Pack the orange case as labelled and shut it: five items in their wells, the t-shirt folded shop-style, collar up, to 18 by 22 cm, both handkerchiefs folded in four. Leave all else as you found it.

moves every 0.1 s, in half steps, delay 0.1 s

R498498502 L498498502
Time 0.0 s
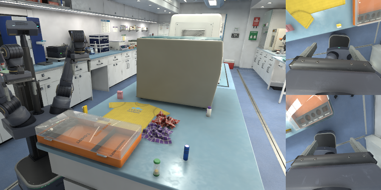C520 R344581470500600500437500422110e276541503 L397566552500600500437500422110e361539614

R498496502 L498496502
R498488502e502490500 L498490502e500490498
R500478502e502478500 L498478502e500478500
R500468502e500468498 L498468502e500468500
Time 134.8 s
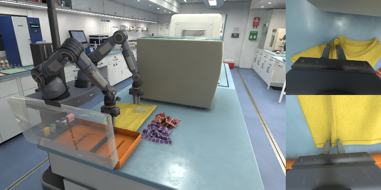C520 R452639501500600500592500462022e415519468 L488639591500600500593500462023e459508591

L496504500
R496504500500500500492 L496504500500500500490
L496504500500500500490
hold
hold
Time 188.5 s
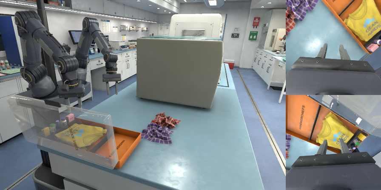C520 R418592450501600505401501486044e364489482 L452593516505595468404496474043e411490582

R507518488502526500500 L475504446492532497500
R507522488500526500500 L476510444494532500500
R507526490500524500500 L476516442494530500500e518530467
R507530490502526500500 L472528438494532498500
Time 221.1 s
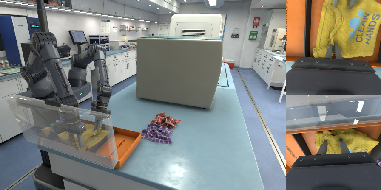C520 R418634445503600508408500538040e384511471 L436634476484591461407500538007e426529555

R500480502
R504466502
R511460509502500498500
R517462515506500496500
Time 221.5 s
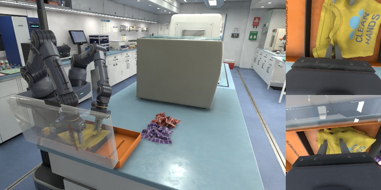C520 R420628446504599509408500538040e382507473 L436634476484591461407500538007e426529555

R525472522508500497500
R528484526508500497500
R521492519
hold
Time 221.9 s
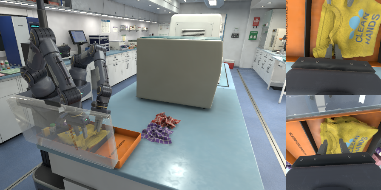C520 R424625450506599514408500538040e382506474 L436634476484591461407500538007e426529555

hold
hold
R493514508502500500503
R491528513
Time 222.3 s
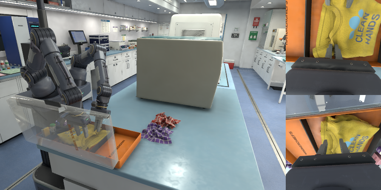C520 R424627451506599515408499538040e382507474 L436634476484591461407500538007e426529555

R493538512
R496536506500498498500
R498520502
hold
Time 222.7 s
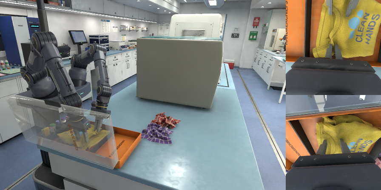C520 R423633451506599515407500538043e384511471 L436634476484591461407500538007e426529555

R500498502
R500498502500500500492
hold
R498498502
hold
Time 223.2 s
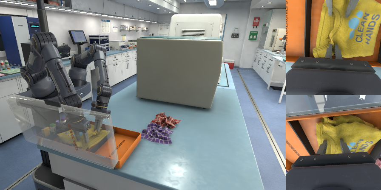C520 R423633451506599515407500538037e384511471 L436634476484591461407500538007e426529555

hold
hold
R500498502498500500492
hold
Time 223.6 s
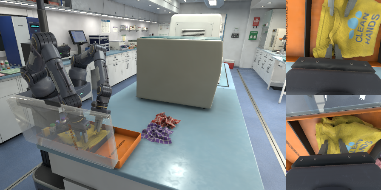C520 R423633451506599515407500538027e384511471 L436634476484591461407500538007e426529555

R500498502500500500500
hold
hold
R498498504500500500493
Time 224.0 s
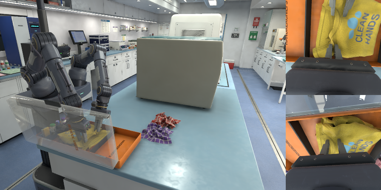C520 R423633451506599515407500538027e384511471 L436634476484591461407500538007e426529555

hold
hold
hold
R500498502500500500493
hold
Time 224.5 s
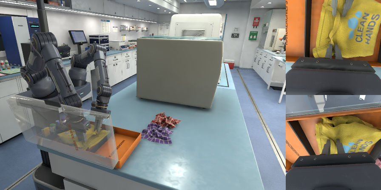C520 R423633451506599515407500538014e384511471 L436634476484591461407500538007e426529555

hold
hold
R498498502500500500495
hold
